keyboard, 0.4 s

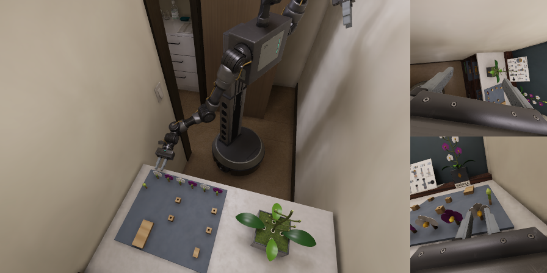R -342 1035 555, -29 14 -95, -96 0 29, 27. L 530 364 800, 17 77 -62, -58 -43 -69, 110. Base. Camera 1096, -5 80 60, 100 6 0

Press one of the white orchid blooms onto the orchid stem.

R> a4 f4 s15
